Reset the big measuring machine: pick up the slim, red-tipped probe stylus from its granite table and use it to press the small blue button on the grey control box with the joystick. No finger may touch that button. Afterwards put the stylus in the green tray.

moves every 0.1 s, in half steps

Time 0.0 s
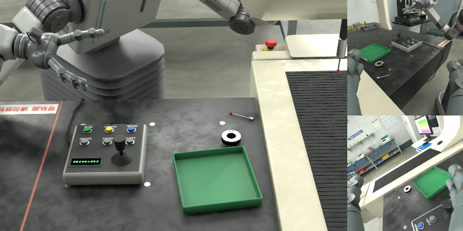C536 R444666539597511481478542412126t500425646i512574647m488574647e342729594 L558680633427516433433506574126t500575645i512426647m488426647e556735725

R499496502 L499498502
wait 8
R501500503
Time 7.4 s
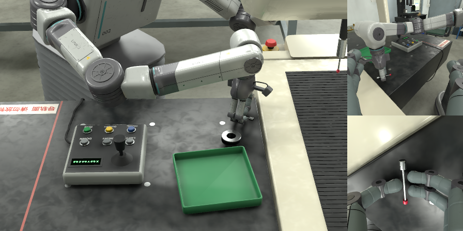C536 R540741576500600500452500412006t500488629i512511631m488511631e448697561 L559680633427516433433506574126t500575645i512426647m488426647e556735725

Rt500503500i500495500m500495500
R498496499t500504500i500495500m500495500
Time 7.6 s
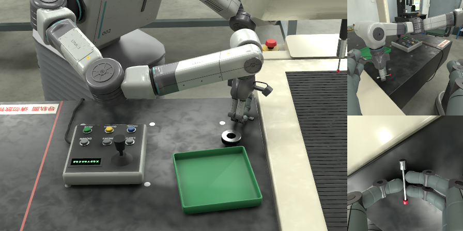C536 R540741576500600500452500412002t500489630i512508631m488508631e448697561 L559680633427516433433506574126t500575645i512426647m488426647e556735725

Rt500504500
R497494501t500502500
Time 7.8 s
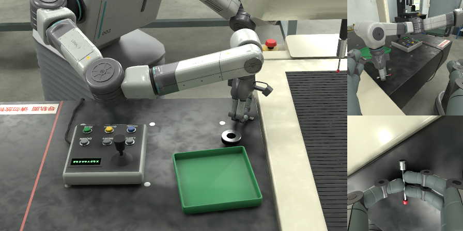C536 R540741576500600500452500412000t500491630i512506631m488506631e448696561 L559680633427516433433506574126t500575645i512426647m488426647e556735725

Rt500502498i500498498m500498498
R497492501
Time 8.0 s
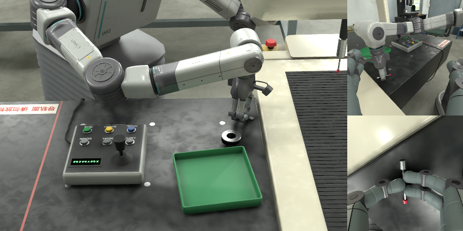C536 R540741576500600500452500412000t500491630i512505631m488505631e448696561 L559680633427516433433506574126t500575645i512426647m488426647e556735725

R496482498t500504497i500496498m500496498
R492470498t500505497
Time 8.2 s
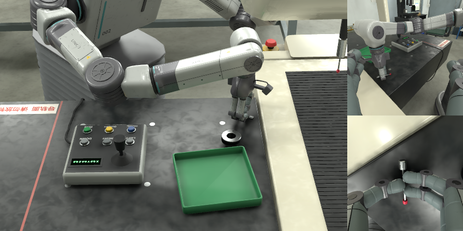C536 R540739576500600500452500412000t500491629i512505630m488505630e448696560 L559680633427516433433506574126t500575645i512426647m488426647e556735725

R482454496496500494500i500495498m500495498
R469440490494500486500t500506497
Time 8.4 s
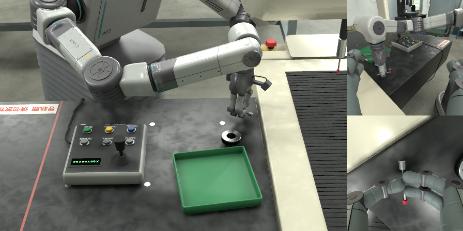C536 R539737576500600500452500412000t500491629i512505631m488505631e447694559 L559680633427516433433506574126t500575645i512426647m488426647e556735725

R448436484490500480500t500506496i500495497m500495497
R429438477486498473500
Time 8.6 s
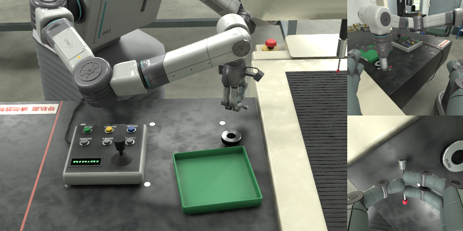C536 R536730575507600497452501412000t500491630i512505631m488505631e440693554 L559680633427516433433506574126t500575645i512426647m488426647e556735725

R418444472485498471500t500507495i500494496m500494496
R413454469485498471500
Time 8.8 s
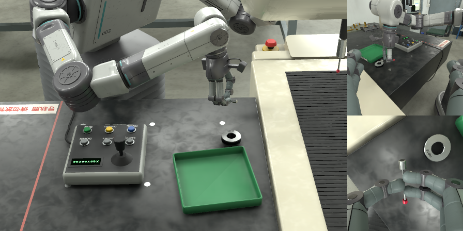C536 R526722571521597490453501412000t500491630i512505631m488505631e428692549 L558680633427516433433506574126t500575645i512426647m488426647e556735725

R409462467485498471500t500508495i500493496m500493496
R408470469485498471500
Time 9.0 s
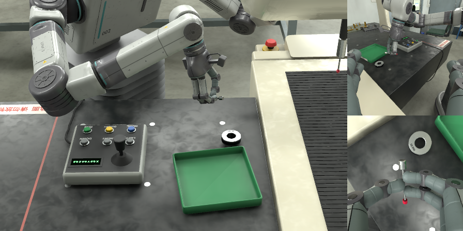C536 R516718567532593484453501412000t500491630i512505631m488505631e413692546 L558680633427516433433506574126t500575645i512426647m488426647e556735725

R406474468485498471500t500509494i500492495m500492495
R404480465485498471500
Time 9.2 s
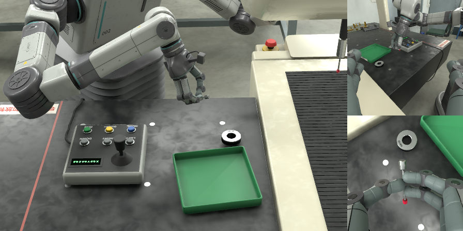C536 R509716564540589480454501411000t500491630i512505631m488505631e397692545 L558680633427516433433506574126t500575645i512426647m488426647e556735725

R404486465486498473500t500510493
R404490465487498476500
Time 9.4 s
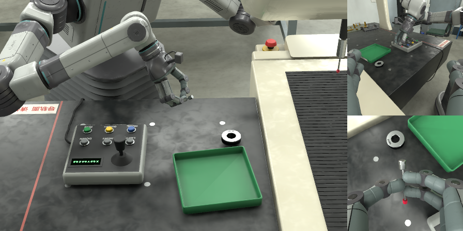C536 R496714559552581474455501411000t500491630i512505631m488505631e379690547 L558680633427516433433506574126t500575645i512426647m488426647e556735725

R406494466489498481500t500511492i500491494m500491494
R406500466491500487500
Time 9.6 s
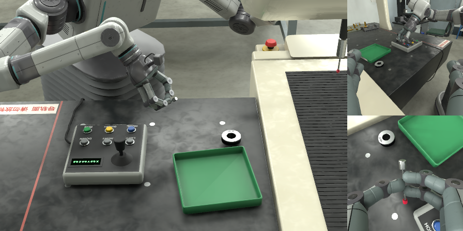C536 R486713555558576471456500410000t500491630i512505631m488505631e361685554 L558680633427516433433506574126t500575645i512426647m488426647e556735725

R417506469494500488500
R431512473495500491500t500512491i500490493m500490493
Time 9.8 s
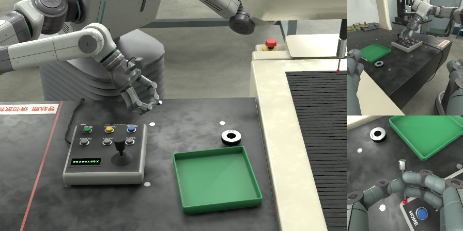C536 R476714552562572469456500410000t500491630i512505631m488505631e347678562 L558680633427516433433506574126t500575645i512426647m488426647e556735725

R448514479
R464512487t500513491i500489493m500489493
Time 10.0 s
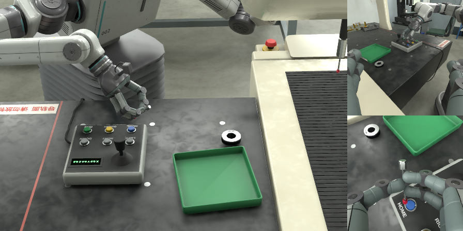C536 R471715550563571468455500410000t500491630i512505631m488505631e339671569 L558680633427516433433506574126t500575645i512426647m488426647e556735725

R483508494
Rt500514490i500488492m500488492
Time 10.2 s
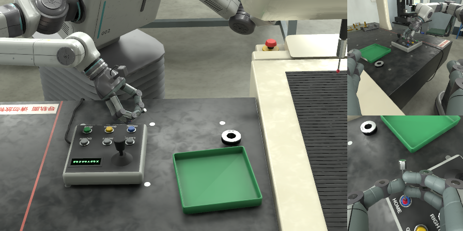C536 R468717549563571469456500410000t500491630i512505631m488505631e337670572 L558680633427516433433506574126t500575645i512426647m488426647e556735725

hold
Rt500515489i500487491m500487491
hold
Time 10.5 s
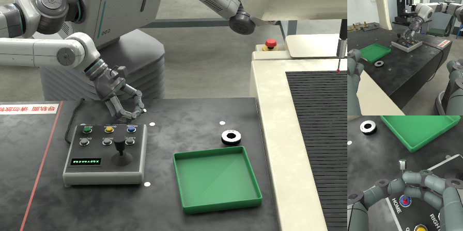C536 R468717548563571469455500410000t500491630i512505631m488505631e337670572 L558680633427516433433506574126t500575645i512426647m488426647e556735725

hold
Rt500516488i500486491m500486491
hold
Rt500517487i500485490m500485490
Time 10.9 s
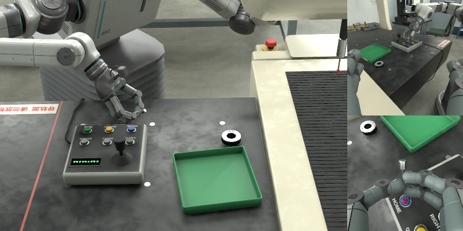C536 R468717548563571469455500410000t500491630i512505631m488505631e337670572 L558680633427516433433506574126t500575645i512426647m488426647e556735725

hold
R501496503
Rt500518486i500484489m500484489
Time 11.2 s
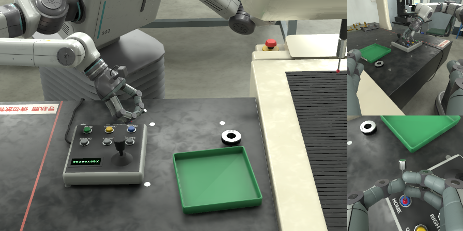C536 R468717548563571469455500410000t500491630i512505631m488505631e338670571 L558680633427516433433506574126t500575645i512426647m488426647e556735725

R499500502
R499504502
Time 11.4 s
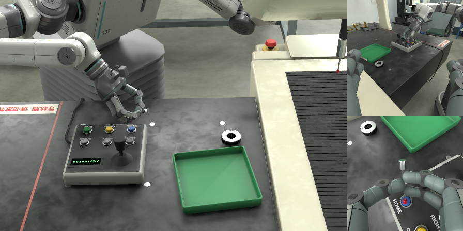C536 R469717548563571469455500410000t500491630i512505631m488505631e338670571 L558680633427516433433506574126t500575645i512426647m488426647e556735725

R499508502
R499510502
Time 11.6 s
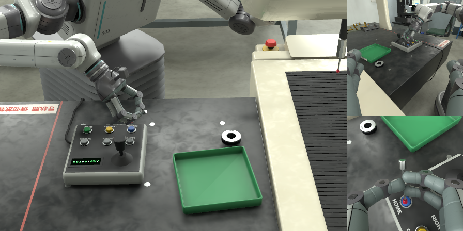C536 R469718549563571469455500410000t500491630i512505631m488505631e338670571 L558680633427516433433506574126t500575645i512426647m488426647e556735725

R499510502
R499508502
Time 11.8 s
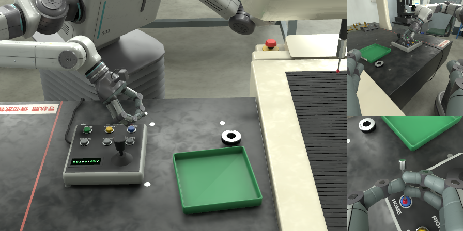C536 R469720548563571469455500410000t500491630i512505631m488505631e338670571 L558680633427516433433506574126t500575645i512426647m488426647e556735725

R499508502
R499508502
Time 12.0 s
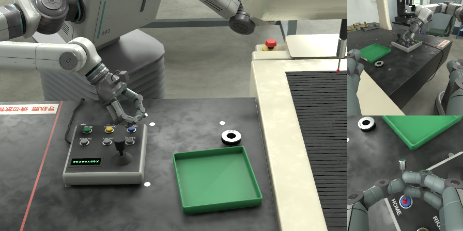C536 R469721549563571469456500410000t500491630i512505631m488505631e338670571 L558680633427516433433506574126t500575645i512426647m488426647e556735725

R497508501
R497508501
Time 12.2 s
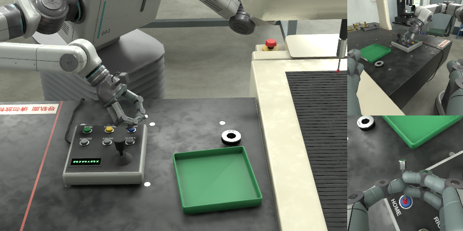C536 R469722548563571469456500410000t500491630i512505631m488505631e338670571 L558680633427516433433506574126t500575645i512426647m488426647e556735725

R499508502
R499510502
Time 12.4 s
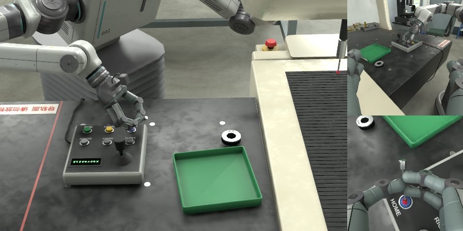C536 R469723548563571468455500410000t500491630i512505631m488505631e338670571 L558680633427516433433506574126t500575645i512426647m488426647e556735725

R499498502
hold
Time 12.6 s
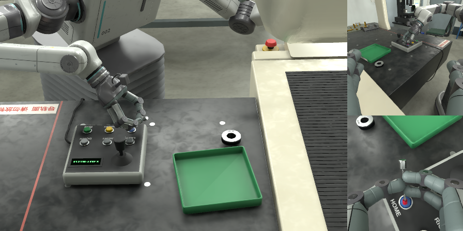C536 R469723548563571469455500410000t500491630i512505631m488505631e338671570 L558680633427516433433506574126t500575645i512426647m488426647e556735725

hold
hold
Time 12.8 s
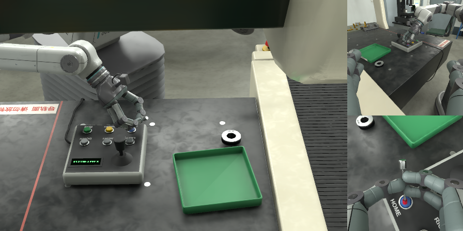C536 R469723548563571469455500410000t500491630i512505632m488505631e338671570 L558680633427516433433506574126t500575645i512426647m488426647e556735725

hold
hold
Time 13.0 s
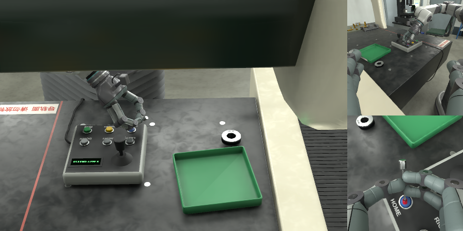C536 R469723548563571469455500410000t500491630i512505631m488505631e338671570 L558680633427516433433506574126t500575645i512426647m488426647e556735725

hold
hold
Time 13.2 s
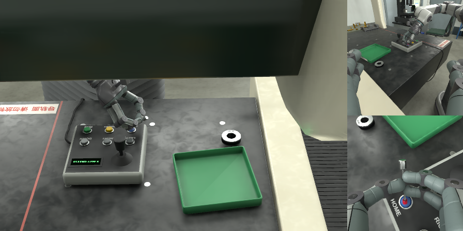C536 R469723548563571469455500410000t500491630i512505631m488505631e338671570 L558680633427516433433506574126t500575645i512426647m488426647e556735725

R504476497
R515456487498500504500
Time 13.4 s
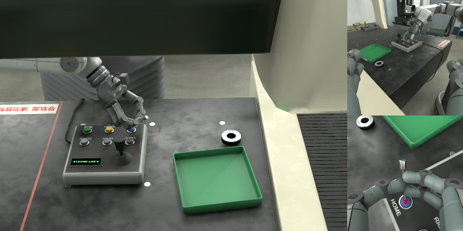C536 R469721548563571469455500410000t500491630i512505631m488505631e339671570 L558680633427516433433506574126t500575645i512426647m488426647e556735725

R539452470494504513500i500484487m500485489
R561458452492506521500
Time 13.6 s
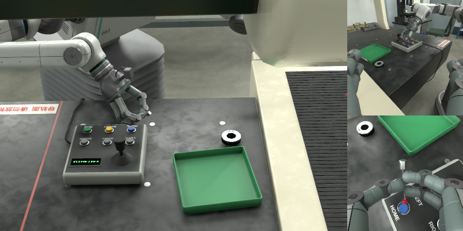C536 R473716545559573467455496411000t500491630i512505631m488505631e344676565 L558680633427516433433506574126t500575645i512426647m488426647e556735725

R577470437492508525500
R582486435492508525500e654566425
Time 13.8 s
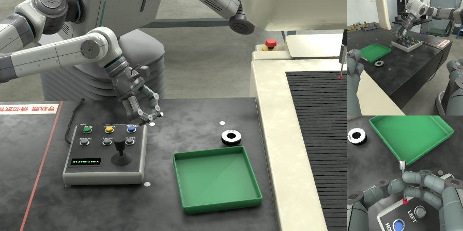C536 R481713538551578464453490412000t500491630i512505631m488505631e359686555 L558680633427516433433506574126t500575645i512426647m488426647e556735725

R584498436494506522500e643542447
R584508436497506516500
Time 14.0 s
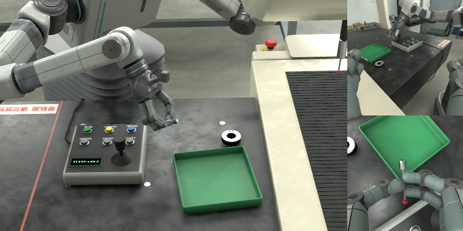C536 R488713532545581462452485413000t500491630i512505631m488505631e374690549 L558680633427516433433506574126t500575645i512426647m488426647e556735725

R580522436498504508500
R575532436500500504500
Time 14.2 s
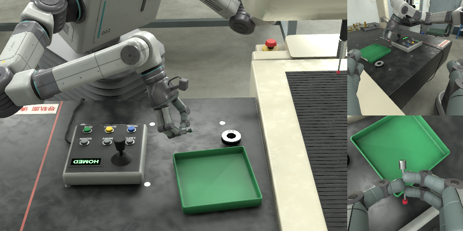C536 R499716524540583461452482414000t500491630i512505631m488505631e385693546 L558680633427516433433506574126t500575645i512426647m488426647e556734725

R566538441501500503500
R554538453502500501500
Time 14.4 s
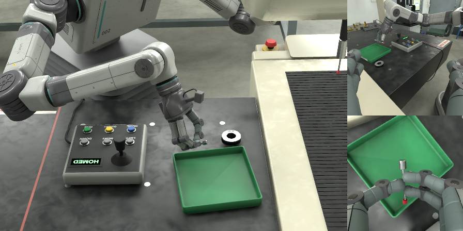C536 R507720517538584462452483414000t500491630i512505631m488505631e394695546 L558680633427516433433506574126t500575645i512426647m488426647e556734725

R538534467500500500500
R523526480
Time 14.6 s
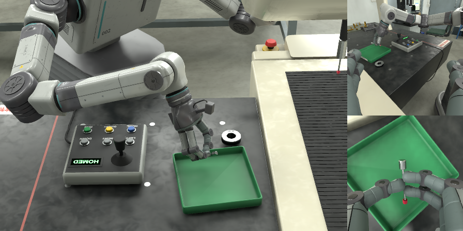C536 R511723514538585463452483414000t500491630i512505631m488505631e398696546 L558680633427516433433506574126t500575645i512426647m488426647e556734725

R509514491
hold
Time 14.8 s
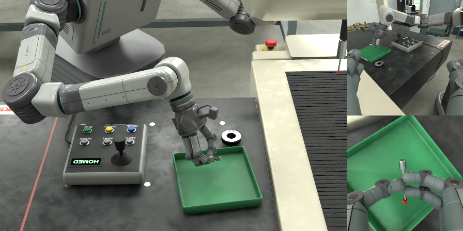C536 R513726512538584462452483414000t500491630i512505631m488505631e399697546 L558680633427516433433506574126t500575645i512426647m488426647e556734725

R497498501500500500500
hold
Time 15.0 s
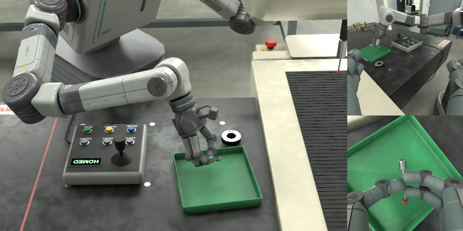C536 R513726512538584462452483414000t500491630i512505631m488505631e399697546 L558680633427516433433506574126t500575645i512426647m488426647e556734725

R500498500502500501500t500517488i500485488m500486490
R502506496509500509500t500513490i500488490m500488492
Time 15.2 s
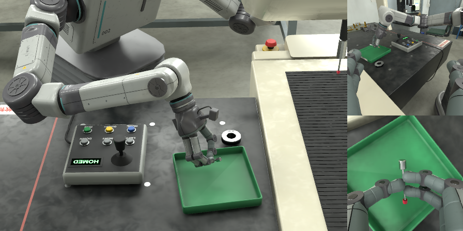C536 R513727511537585463452483414000t500491630i512505631m488505631e400697546 L558680633427516433433506574126t500575645i512426647m488426647e556734725

R504514495516500517500t500511493i500490492m500491494
R507522495523500522500t500509494i500491493m500492495
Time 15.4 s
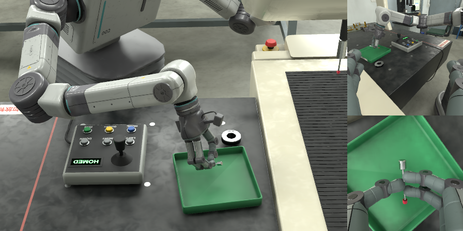C536 R514729511530591470454486412000t500491630i512505631m488505631e404697546 L558680633427516433433506574126t500575645i512426647m488426647e556734725

R507524495525500526500t500508495i500492494m500493495
R504524495525500526500t500507496i500493494m500494496
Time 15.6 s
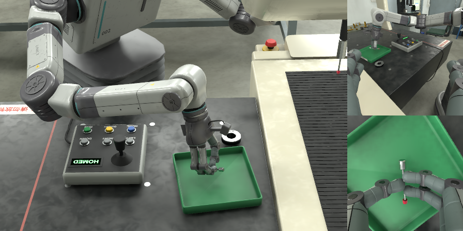C536 R515733510521596479455491411000t500491630i512505631m488505631e411696546 L558680633427516433433506574126t500575645i512426647m488426647e556734725

R504524495524502525500t500506496
R502522496519502520500m500495496
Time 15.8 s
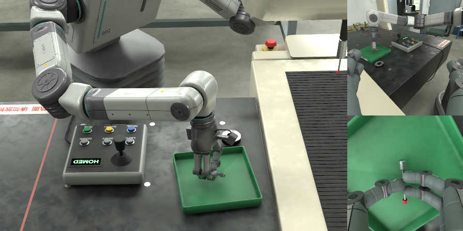C536 R515735510514598486455494411000t500491630i512505631m488505631e418694547 L558680633427516433433506574126t500575645i512426647m488426647e556734725

R500518500514500513500t500506497i500494495
R497512501505500507500t500505497m500495497
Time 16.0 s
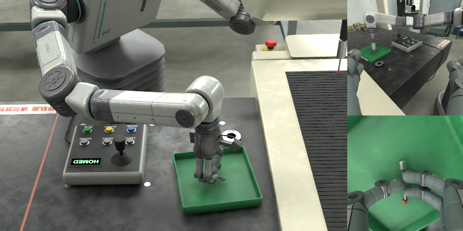C536 R515737510508599492455496411000t500491630i512505631m488505631e422694548 L558680633427516433433506574126t500575645i512426647m488426647e556734725

R497508501501500503500
R499504502
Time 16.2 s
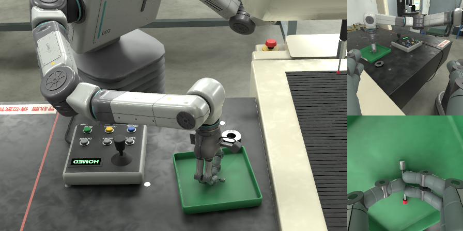C536 R515739510507599492455496411000t500491630i512505631m488505631e423694548 L558680633427516433433506574126t500575645i512426647m488426647e556734725

hold
hold
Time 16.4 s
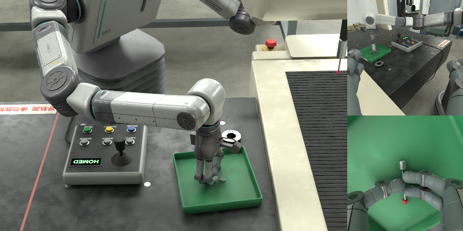C536 R515739510507599492455496411000t500491630i512505631m488505631e423694548 L558680633427516433433506574126t500575645i512426647m488426647e556734725

Rt500504498i500496497m500496498
Rt500501499i500498499m500499499
Rt500499500i500501500m500501500
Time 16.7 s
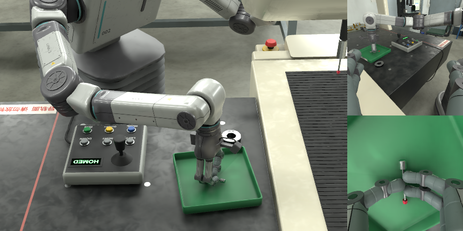C536 R515739510507599492455496411000t500491630i512505631m488505631e423694548 L558680633427516433433506574126t500575645i512426647m488426647e556734725

Rt500498500i500502500m500502500
Rt500498500i500503500m500503500
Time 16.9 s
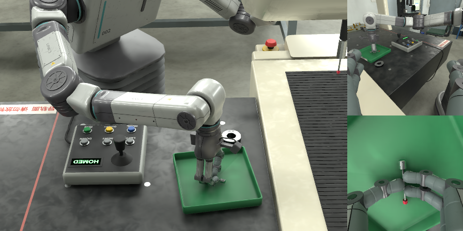C536 R515739510507599492455496411000t500491630i512505631m488505631e423694548 L558680633427516433433506574126t500575645i512426647m488426647e556734725

Rt500496500i500506500m500506500
Rt500493500i500509500m500509500
